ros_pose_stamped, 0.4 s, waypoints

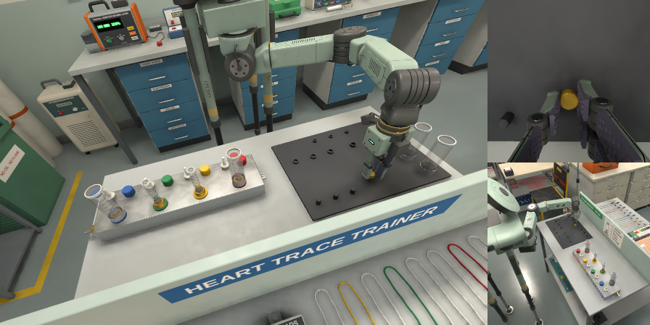R 730 220 36, 0 0 -100, -1 100 0, 18. Base. Camera 1040 -175 521, -69 11 -71, 26 96 -11
pose: {position: {x: 0.7297, y: 0.2200, z: 0.0362}, orientation: {x: 0.007, y: -1.000, z: -0.002, w: 0.001}}
gripper: {position: 0.0179}
base: {forward: 0.0000, left: 0.0000, turn_left: 0.000}

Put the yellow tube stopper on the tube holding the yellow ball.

pose: {position: {x: 0.7102, y: 0.1061, z: 0.1123}, orientation: {x: 0.007, y: -1.000, z: 0.001, w: 0.000}}
gripper: {position: 0.0107}
base: {forward: -0.0001, left: -0.0001, turn_left: 0.000}
